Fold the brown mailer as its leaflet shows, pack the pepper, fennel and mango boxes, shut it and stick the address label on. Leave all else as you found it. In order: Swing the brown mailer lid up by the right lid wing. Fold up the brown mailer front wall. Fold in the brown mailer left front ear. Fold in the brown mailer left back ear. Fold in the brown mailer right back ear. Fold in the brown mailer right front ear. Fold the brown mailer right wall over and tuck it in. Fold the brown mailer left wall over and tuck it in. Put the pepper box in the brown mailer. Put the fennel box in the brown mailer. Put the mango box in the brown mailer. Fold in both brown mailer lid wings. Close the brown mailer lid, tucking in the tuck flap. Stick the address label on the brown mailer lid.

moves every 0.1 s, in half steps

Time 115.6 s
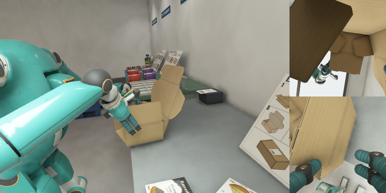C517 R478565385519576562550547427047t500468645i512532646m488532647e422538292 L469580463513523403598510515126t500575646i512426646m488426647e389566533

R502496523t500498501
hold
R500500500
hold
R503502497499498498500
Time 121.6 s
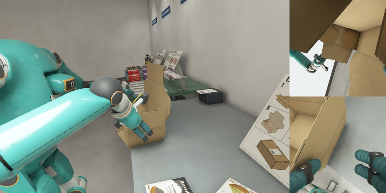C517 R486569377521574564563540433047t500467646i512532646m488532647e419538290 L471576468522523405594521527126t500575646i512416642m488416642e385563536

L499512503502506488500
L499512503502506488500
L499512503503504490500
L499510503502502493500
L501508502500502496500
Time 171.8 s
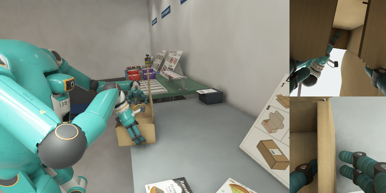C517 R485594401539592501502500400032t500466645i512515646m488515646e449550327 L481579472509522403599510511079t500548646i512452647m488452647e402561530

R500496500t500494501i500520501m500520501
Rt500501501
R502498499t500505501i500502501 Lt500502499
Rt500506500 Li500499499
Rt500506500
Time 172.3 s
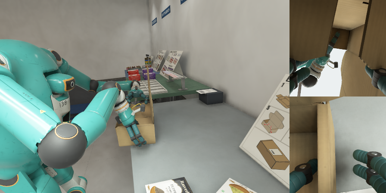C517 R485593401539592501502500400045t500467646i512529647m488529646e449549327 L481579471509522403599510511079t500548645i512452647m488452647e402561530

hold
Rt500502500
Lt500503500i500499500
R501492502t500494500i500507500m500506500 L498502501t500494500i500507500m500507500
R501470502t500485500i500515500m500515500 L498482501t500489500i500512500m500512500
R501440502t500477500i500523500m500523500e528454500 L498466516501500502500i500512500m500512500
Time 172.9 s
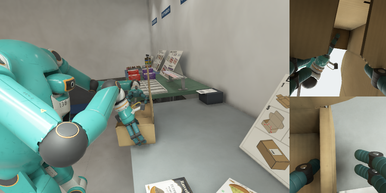C517 R485590401539592501502500400052t500465646i512534647m488534647e450548327 L481578472508523403599511511070t500544645i512457646m488457647e402561531

R499412503t500480500i500520500m500520500e542414498 L497460553503500501500t500489500i500512500m500512500
R499408520i500513499e548406518 L498476576511502500500t500489500i500511500m500511500
R499430558497502503500e553416559 L500498565526506496500t500492499i500506499m500506499
R498464589495502504500e554436593 L499518541536508494500t500499500i500501500m500501500
R499494601494502502500e544452607 L498524527541508495500t500498500i500502500m500502500
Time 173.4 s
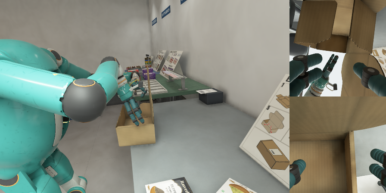C517 R485571412539592499502498400091t500445646i512554647m488553647e463527339 L481574486506539408599507509043t500531645i512470646m488470646e403551538

R498530589496502501500e525484596 L497528519541508495500t500489498i500508499m500509499
R499570552498502501500e503522557 L498526516543508494500t500499500i500501500m500501500
R499594520 L499524513539508495500t500491498i500507499m500507499
R501584502 L499518509531506496500t500504501i500498501m500497501
R500556500 L498512507521504498500
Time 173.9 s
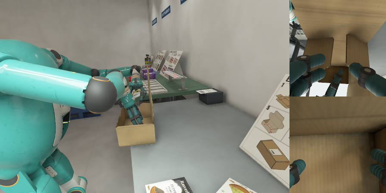C517 R484588425537593496500496400092t500445646i512554646m488554647e465531352 L480581491502569428600500503032t500524644i512475646m488475646e405543542

R500526500 L500508504510502498500
hold
R499502498
hold
hold
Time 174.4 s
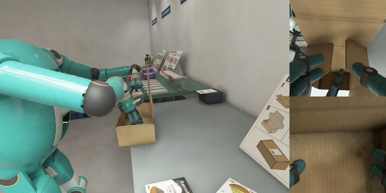C517 R484591425538593497501496400092t500445646i512554646m488554647e464533352 L480582492502572431600499502039t500529645i512473647m488472647e405542542

hold
L497500499
R498500501
hold
L500502500
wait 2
R493502505500498506500
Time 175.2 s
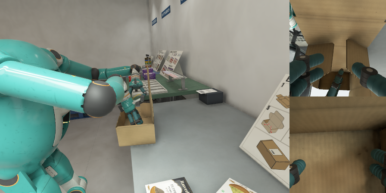C517 R484591425538593497501496400092t500445646i512554646m488554647e464533352 L480582492502572431600500503039t500529645i512473647m488472647e405542542

R485506512500496515500
R478510520501496523500
R469510525501494530500
R463512527501494534500
R462514530501492536500
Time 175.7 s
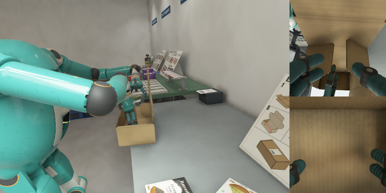C517 R476594431516599498506497400092t500445646i512554646m488554647e464534357 L480582491502572431600500503039t500529645i512473647m488472647e405542542

R462514530501492536500
R464512529501492534500
R462510519501490525500
R464506506500486517500
R471504496499484509500
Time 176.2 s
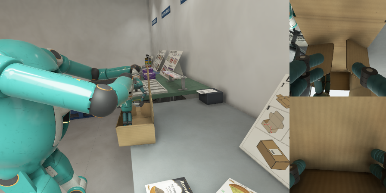C517 R466596436489599498517500401092t500445646i512554646m488554647e463537363 L480582492502572431600500502039t500529645i512473647m488472647e405543542

R478502494501488502500
R487502494500492500500
R497500497
R507498497500502496500
R519498493501504487500
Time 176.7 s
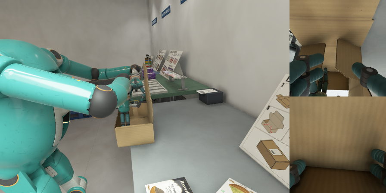C517 R463596435490599497522500403092t500445646i512554646m488554647e463538362 L480582492502572431600500503039t500529645i512473647m488472647e405543542

R528496485502504478500
R538496481502506471500
R543496479502508467500
R545496478502508467500
R543496479502506467500
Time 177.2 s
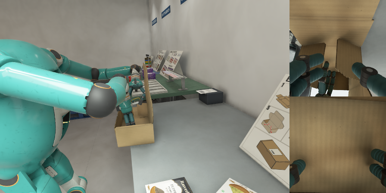C517 R474595430516599499516497401092t500445646i512554646m488554647e464535355 L480582492502572431600500503039t500529645i512473647m488472647e405543542

R543496479502506467500
R536496482502506471500
R527496487503506480500
R515498494502502488500
hold
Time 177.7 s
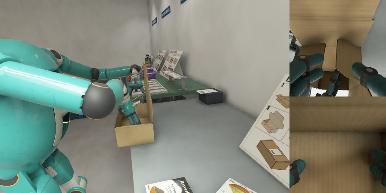C517 R483594426537593501511496401092t500445646i512554646m488554647e464534351 L480582491502572431600500503039t500529645i512473647m488472647e405543542

hold
R497512499500504500500 L490506491500498500500
R495522498500508500500 L483514483500496500500
R493526498500508500500 L477518481500496500500e477518502
R494526500500506500500 L480516482500496500500
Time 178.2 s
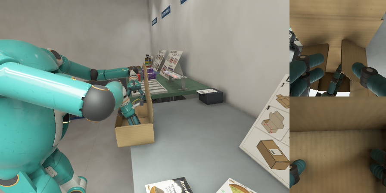C517 R483597426538592499507497400092t500445646i512554646m488555646e463535352 L477584489504572431600499505039t500529645i512473647m488472647e402545543

R493528498498504501500 L489512487
L499504496
Rt500498500
Rm500497501
Rt500497500m500497502 L503498501500498500500
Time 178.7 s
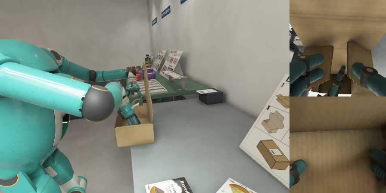C517 R483597427539592499506497400092t500446645i512554646m488556646e463536352 L475586487504572431600500506039t500529645i512473647m488472647e400546543

hold
Rm500496502 L502498495500500500500t500509500i500491500m500492500
Rt500497500 L504500483t500517500i500483500m500483500
L504502473t500524500i500475500m500476500
Rm500495501 L505504468t500520500i500479500m500480500
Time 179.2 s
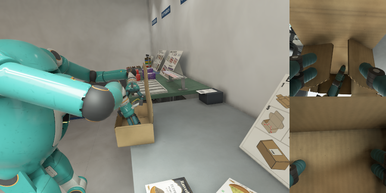C517 R483597426539592499506496400092t500445645i512554646m488556646e463536352 L475586484504572431600500506067t500543645i512459647m488459647e401547542

Rt500497501m500495502 L504504466m500487499
L504506466
Rt500497501 L504506466
L504506466
L504506466
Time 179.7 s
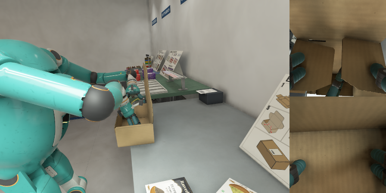C517 R482597426539592499506496400092t500445646i512554646m488555647e463536352 L476588475504572431600500506092t500555645i512446647m488446646e403549539

Rt500496500m500495501 L504508466
Rm500494501 L503506464
L504502466
L504500471
Rt500496500 L504500473
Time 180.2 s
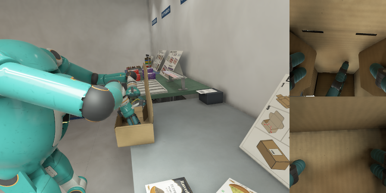C517 R483597426539592499506496400093t500445645i512554646m488555646e463536352 L476589466505572431600500506091t500555645i512446647m488447646e406551536

L503500475m500498500
L503500480
L504500483t500502500
L504500488m500498501
L502500493
